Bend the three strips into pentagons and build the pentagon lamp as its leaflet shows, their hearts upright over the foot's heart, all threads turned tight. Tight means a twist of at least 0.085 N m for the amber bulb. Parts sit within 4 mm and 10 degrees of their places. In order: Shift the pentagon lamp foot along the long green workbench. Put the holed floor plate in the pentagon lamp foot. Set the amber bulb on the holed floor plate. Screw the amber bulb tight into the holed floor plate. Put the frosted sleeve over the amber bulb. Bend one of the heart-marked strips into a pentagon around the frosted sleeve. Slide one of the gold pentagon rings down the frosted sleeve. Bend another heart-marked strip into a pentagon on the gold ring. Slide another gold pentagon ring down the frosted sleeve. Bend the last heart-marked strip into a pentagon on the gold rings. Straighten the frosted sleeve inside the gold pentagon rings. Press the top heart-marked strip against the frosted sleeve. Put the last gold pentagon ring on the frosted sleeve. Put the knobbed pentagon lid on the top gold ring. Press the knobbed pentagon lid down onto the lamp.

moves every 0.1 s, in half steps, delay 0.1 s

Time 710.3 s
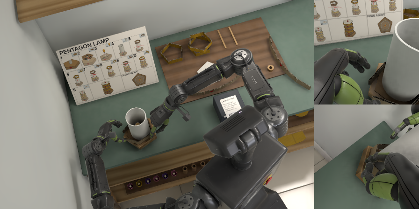C563 R471923440500600500412500453000t533578595i529610621m505540564r490538559l478537555e561859480 L425915434555582518531500405063t515492624i524415625m506414626r490460566l478461560e426873329

R504498501
R510498488
R517496478
R513498483
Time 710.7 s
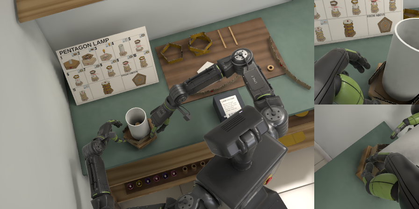C563 R472923438499600500412499452000t533578595i529610621m505540564r490538559l478537555e562859480 L425915434555582518531500405063t515492624i524415625m506414626r490460566l478461560e426873329

R506498493
hold
hold
R513500485501520498500
R524500474501538498500
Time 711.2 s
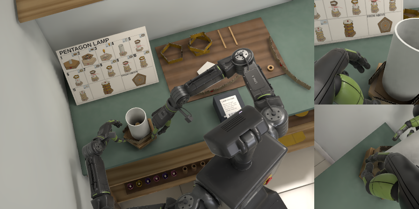C563 R473923438500600500411500454000t533578595i529610621m505540564r490538559l478537555e562860480 L425915434555582518531500405063t515492624i524415625m506414626r490460566l478461560e426873329

R528500477500538500500
R523500492500526500500 L504498499500498500500t500505500i500494500m500495500
R516500523500496500500 L510500501500494500500t500506500i500493500m500494500
R512498551500470500500 L516500503500492500500
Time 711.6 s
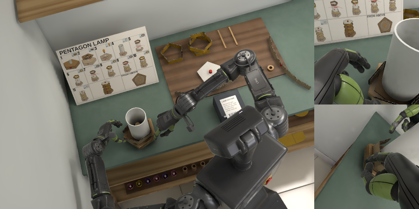C563 R478924434501600500403501474000t533578595i529610621m505540564r490538559l478537555e566861481 L426915434554582518532500405068t515494624i524412625m506412626r490460566l478461560e426873328

R507496569500464500500 L512500501
R502496570500472500500 L506502500
R496496562500484500500 L502514499
R489498551500494500500 L502526499
